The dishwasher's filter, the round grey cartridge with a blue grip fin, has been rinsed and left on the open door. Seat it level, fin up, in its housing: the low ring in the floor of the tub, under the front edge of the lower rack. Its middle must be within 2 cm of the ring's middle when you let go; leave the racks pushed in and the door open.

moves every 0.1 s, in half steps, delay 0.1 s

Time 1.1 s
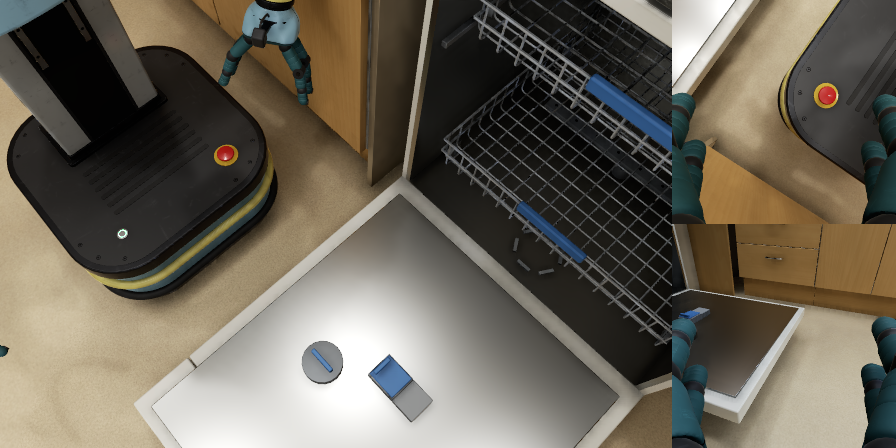C566 R362708279587507452452495412112t519434631i519566631m481566631r481434631e307635337 L465697399481590461403489522112t519566631i519434631m481434631r481566631e421637473

hold
L501502494498500501500
L498504475489498502500
L496508438476494504500e506518484
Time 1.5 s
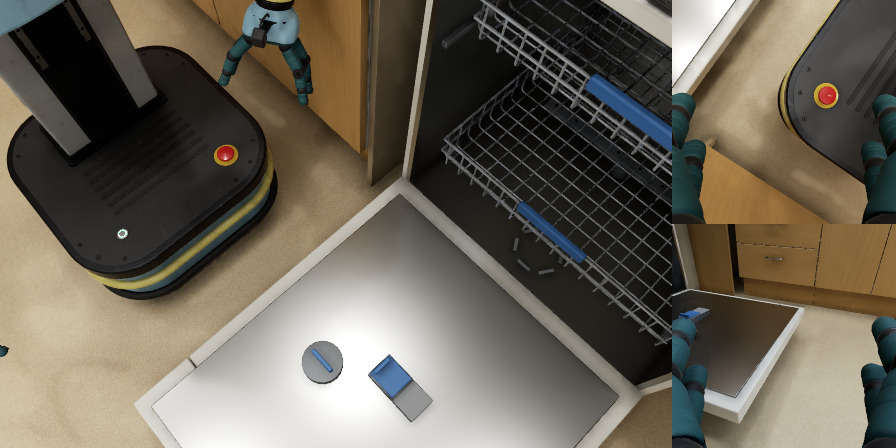C566 R362708279587507452452495412112t519434631i519566631m481566631r481434631e307635337 L465697399481590461403489522112t519566631i519434631m481434631r481566631e421637473

L493510393459490507500e511532474
L490508345444484513500e522546460
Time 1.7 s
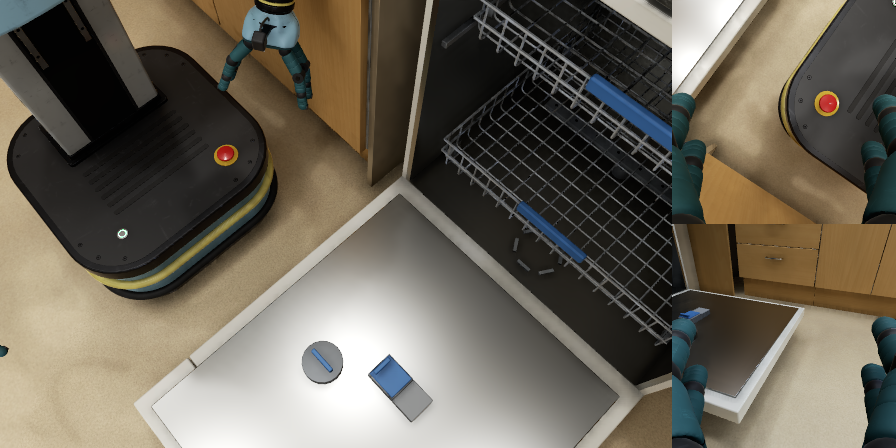C566 R362708279587507452452495412112t519434631i519566631m481566631r481434631e308635337 L465698393481587454403490521112t519566631i519434631m481434631r481566631e422640471

L485498305428478518500e525558443
L484486272419470522500e533566429
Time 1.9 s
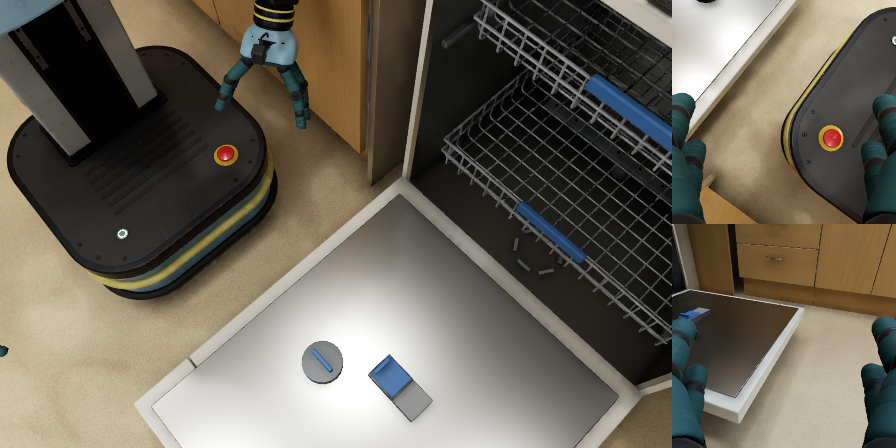C566 R362708279587507452452495412112t519434631i519566631m481566631r481434631e308635337 L464699384480581444402490519112t519566631i519434631m481434631r481566631e423642469

L479472254415462527500e540570415
L478462250418454532500e548568402
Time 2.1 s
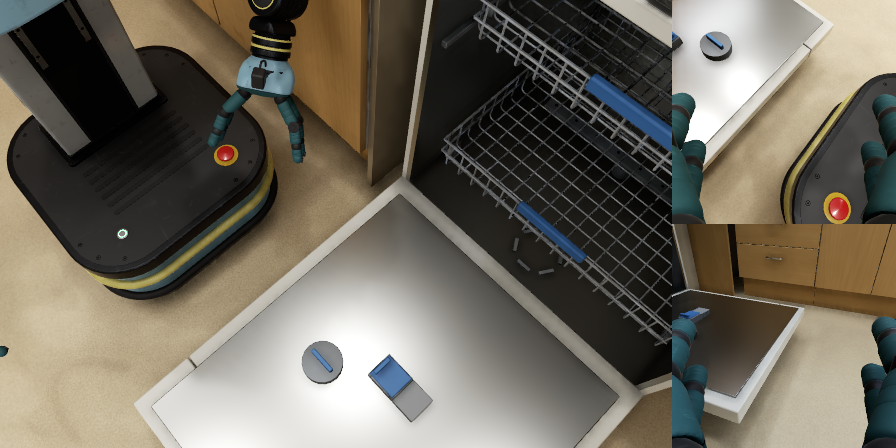C566 R362708279587507452452495412112t519434631i519566631m481566631r481434631e308635337 L463698365481565427402488515112t519566631i519434631m481434631r481566631e426647463

L475464259430450536500e555562390
L471478278445448536500e563554380
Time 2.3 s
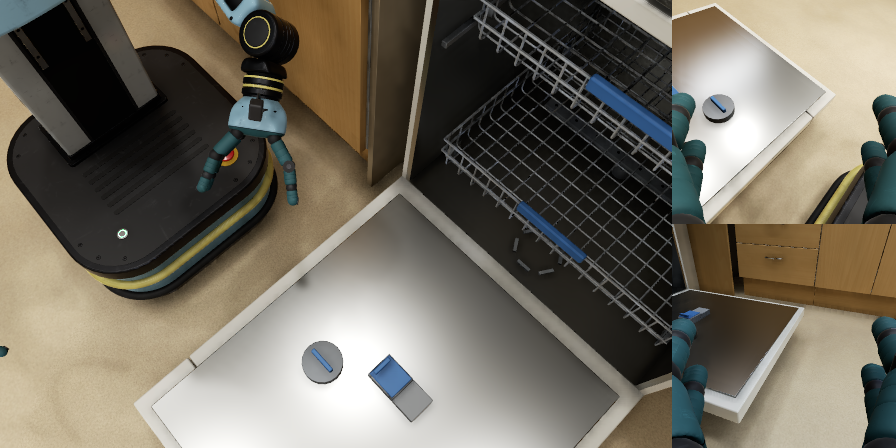C566 R362709279587507452452495412112t519434631i519566631m481566631r481434631e307635337 L461695344486544412402482507112t519566631i519434631m481434631r481566631e430653455

L469502305464448533500e569542374
L472532339483448525500e572530372
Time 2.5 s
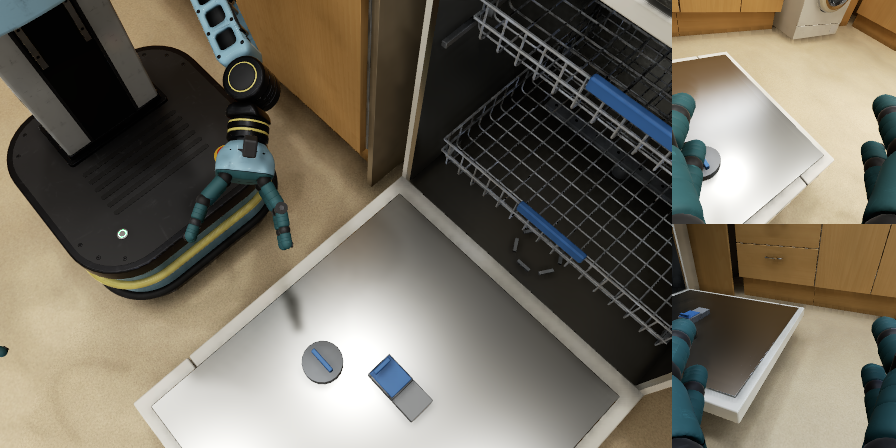C566 R362709279587507452452495412112t519434631i519566631m481566631r481434631e307635337 L459692324495526404404472497112t519566631i519434631m481434631r481566631e434658446

L483560375504448514500e571516373
L503580412517448501500e568504377
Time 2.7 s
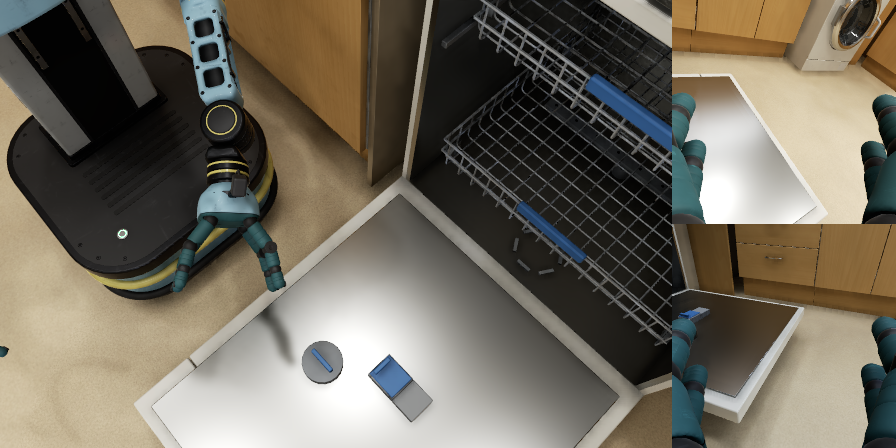C566 R362709279587507452452495412112t519434631i519566631m481566631r481434631e308635337 L457693309508519402408463486112t519566631i519434631m481434631r481566631e441661435

R501498502 L528592448527450487500e561494384
L556590480533450474500e557486396
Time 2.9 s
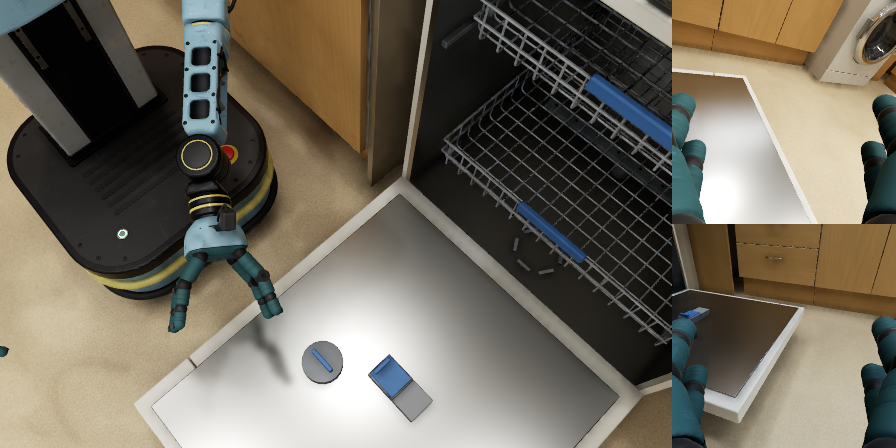C566 R362709279587507452452495412112t519434631i519566631m481566631r481434631e308635337 L456698300521522405412462472112t519566631i519434631m481434631r481566631e447662425

L580574503535454466500e551480410
L595552517531456463500e544478424
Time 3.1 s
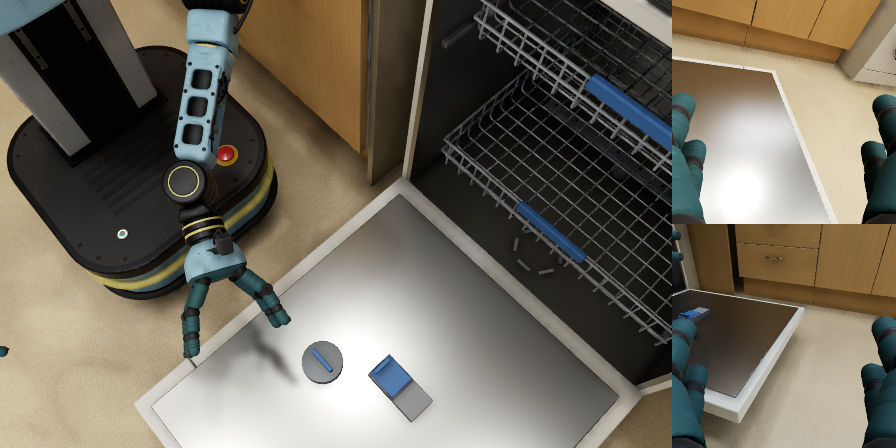C566 R362709279587507452452495412112t519434631i519566631m481566631r481434631e307635337 L462708297540529413416473453112t519566631i519434631m481434631r481566631e454660412

L593530523525462465500e535478439
L581512522518470469500e526482455
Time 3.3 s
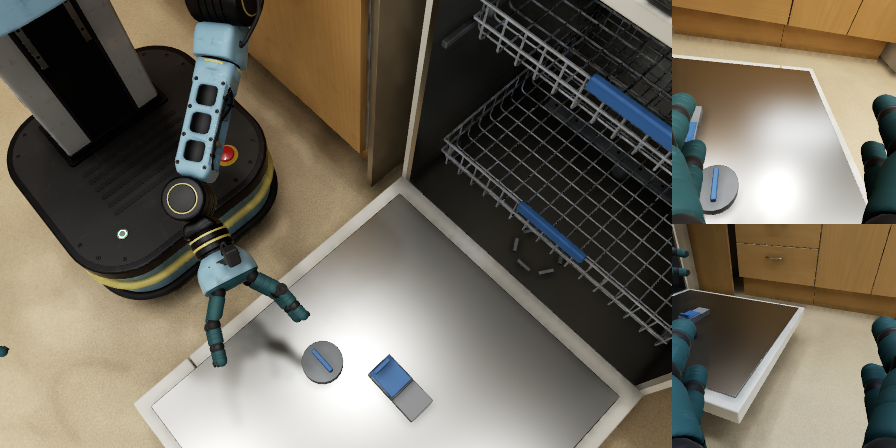C566 R362709279587507452452495412112t519434631i519566631m481566631r481434631e307635337 L470712299553531421420486441112t519566631i519434631m481434631r481566631e457659406

L557504518512480478500e515488471
L531500511e507492486
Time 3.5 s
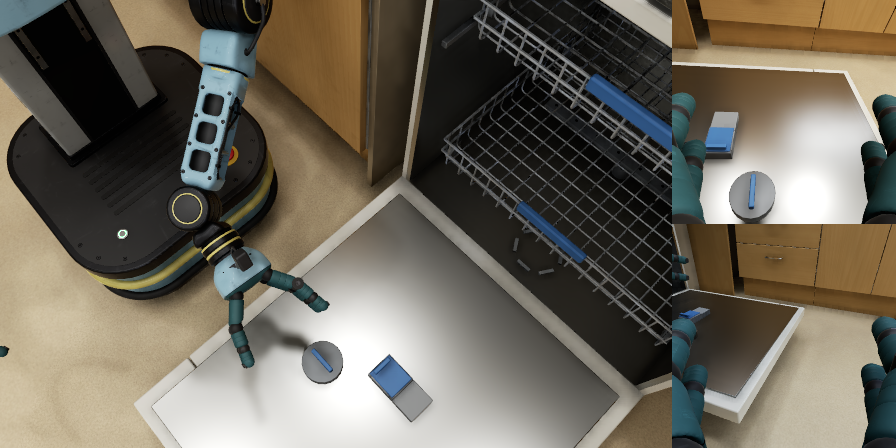C566 R362709279587507452452495412112t519434631i519566631m481566631r481434631e307635337 L477713301562530427425496434112t519566631i519434631m481434631r481566631e459657404

Le503498493
hold
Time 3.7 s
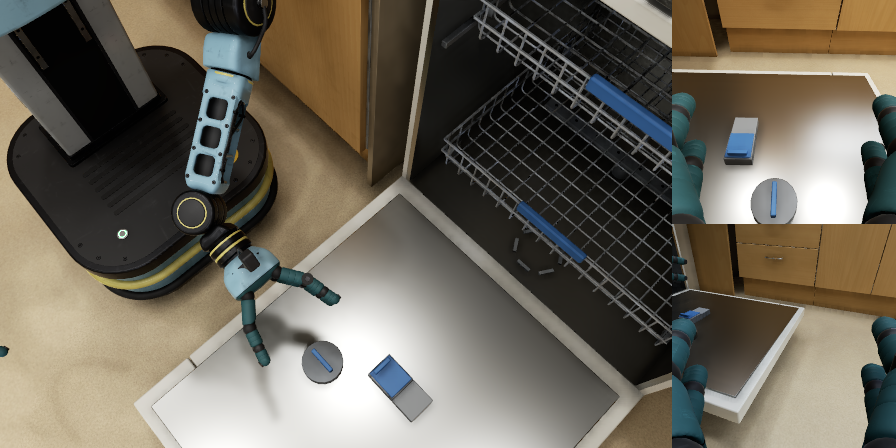C566 R362709279587507452452495412112t519434631i519566631m481566631r481434631e307635337 L479714301565529430426500432112t519566631i519434631m481434631r481566631e459657403

hold
L500498500
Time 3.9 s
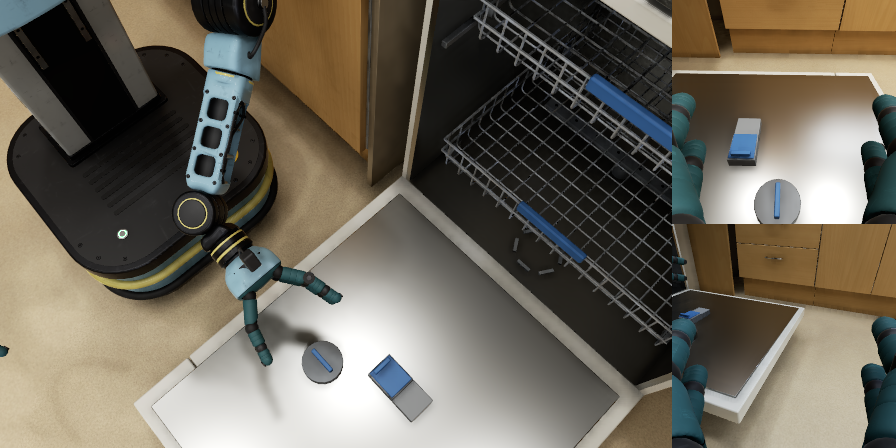C566 R362709279587507452452495412112t519434631i519566631m481566631r481434631e308635337 L479714302565529430427500432112t519566631i519434631m481434631r481566631e459657403

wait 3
R500500500
R500502500
R500508500e500510500 Le503512505
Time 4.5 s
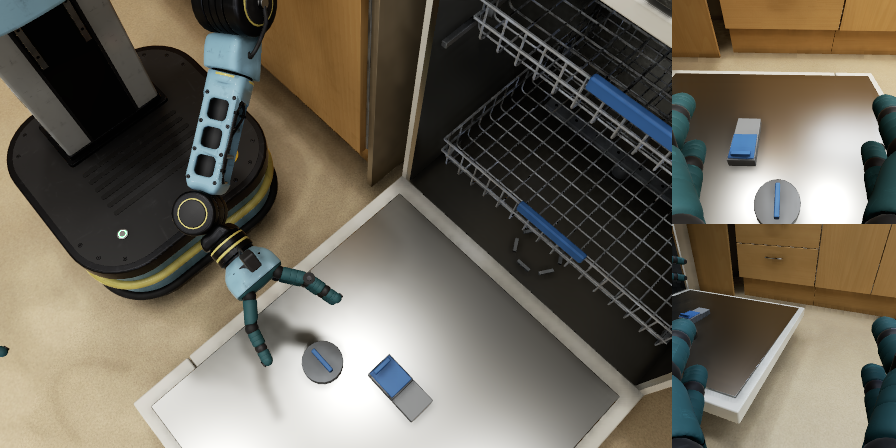C566 R362709279587507452452495412112t519434631i519566631m481566631r481434631e308636337 L479713301565529430427500432112t519566631i519434631m481434631r481566631e459657403

R501512502e498514501
R501518502e498520501 L501498502e508526512
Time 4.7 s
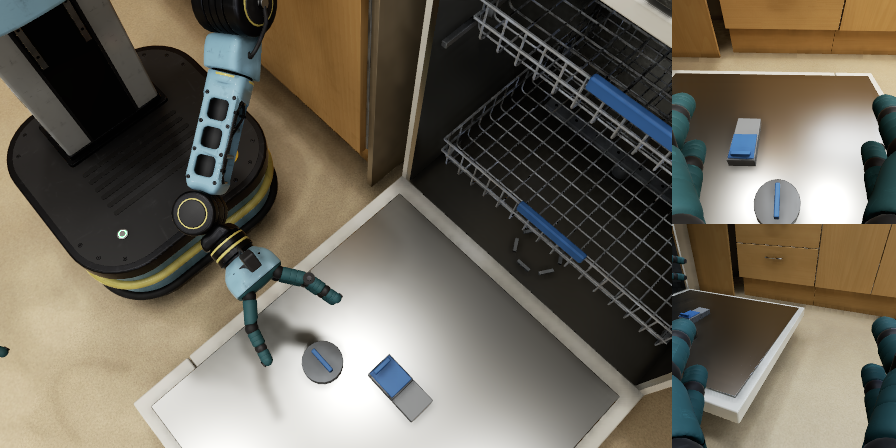C566 R362709279587507452452495412112t519434631i519566631m481566631r481434631e308636337 L479713301565529430427500432112t519566631i519434631m481434631r481566631e460657403

R501520502e498522501 Le508526512
R500524500e500526500 Le509530513
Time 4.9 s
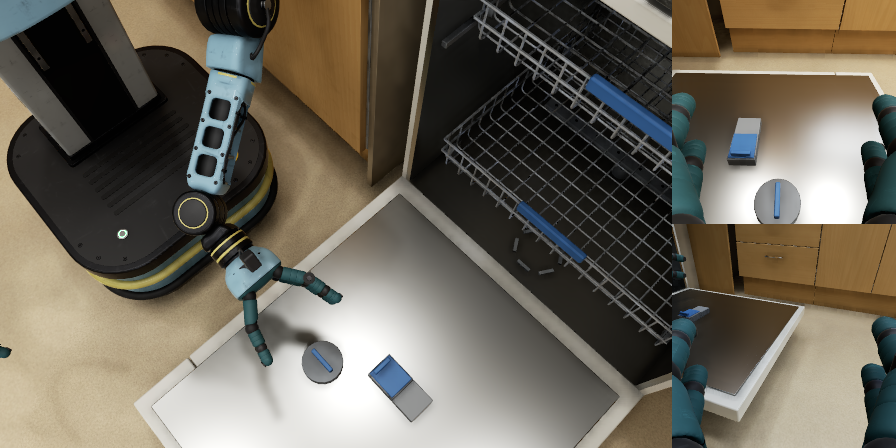C566 R362711279587507452452495412112t519434631i519566631m481566631r481434631e308637337 L479714302565529430427500432112t519566631i519434631m481434631r481566631e460659404

R500530500e500530500 Le509534513
R500534500e499536498 Le510540515
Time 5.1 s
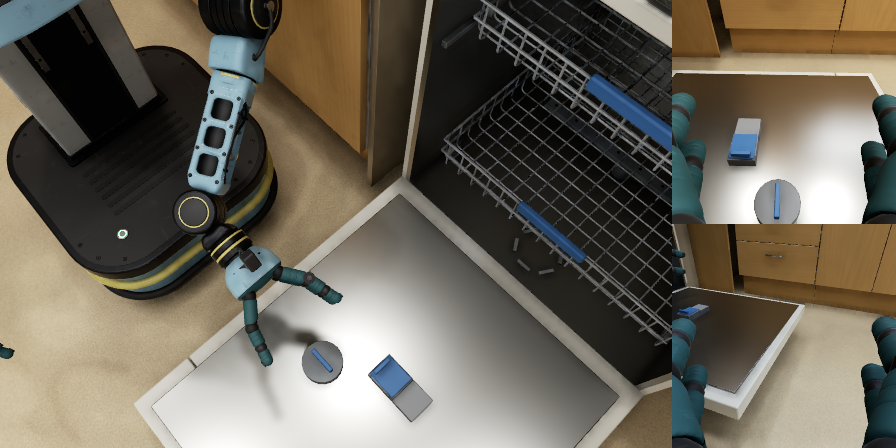C566 R362713279587507452452495412112t519434631i519566631m481566631r481434631e308641337 L479713302565529430427500432112t519566631i519434631m481434631r481566631e461663406

R499538503e499538498 Le510544515
R499540503e498542501 L500498500e510546515
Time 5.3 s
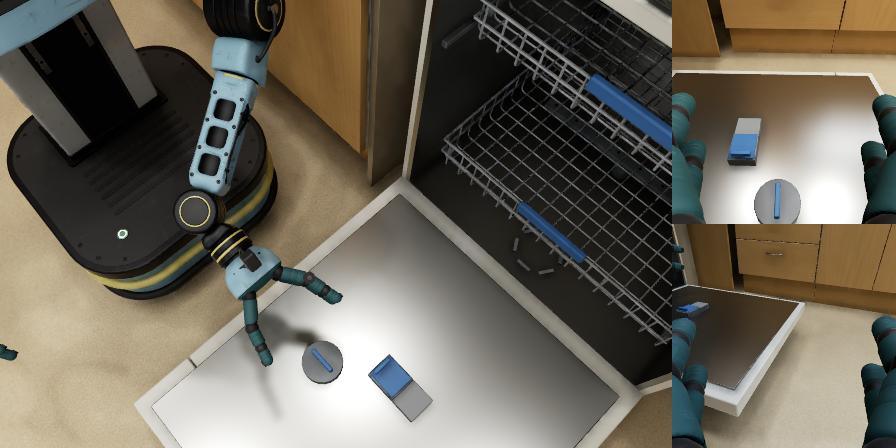C566 R362715279587507452452495412112t519434631i519566631m481566631r481434631e308642337 L479713302565529430427500432112t519566631i519434631m481434631r481566631e462664407

R499544503e498546501 Le510548515
R500546500e500548500 Le510550512
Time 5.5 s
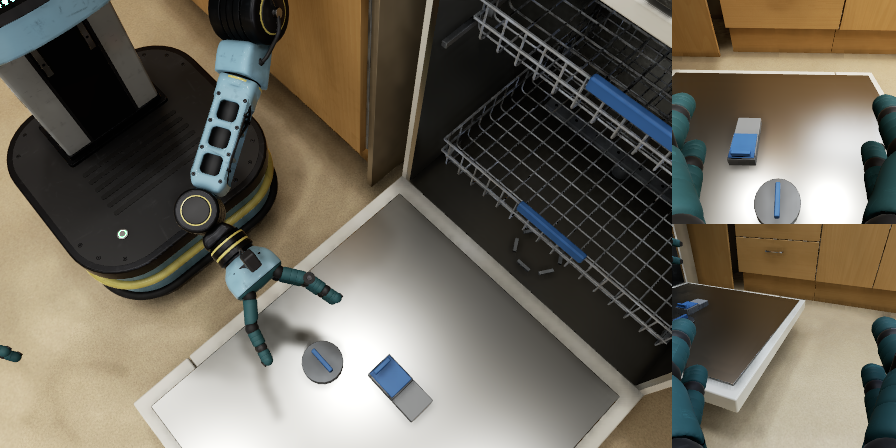C566 R362720279587507452452495412112t519434631i519566631m481566631r481434631e308648337 L479713302565529430427500432112t519566631i519434631m481434631r481566631e463670409

R500550500e500552500 Le510552512
R500552500e500554500 Le509554511
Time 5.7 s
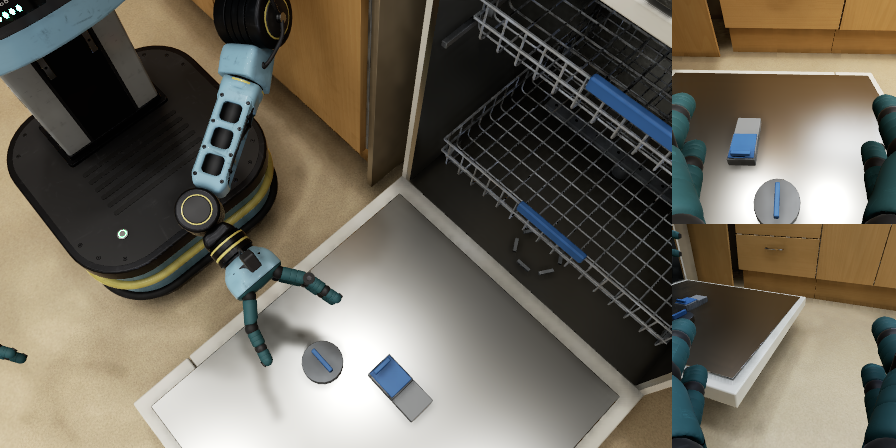C566 R362724279587507452452495412112t519434631i519566631m481566631r481434631e308652337 L479713302565529430427500432112t519566631i519434631m481434631r481566631e464674410

R500554500e500556500 Le509554511
R500556500e502556499 Le508554509
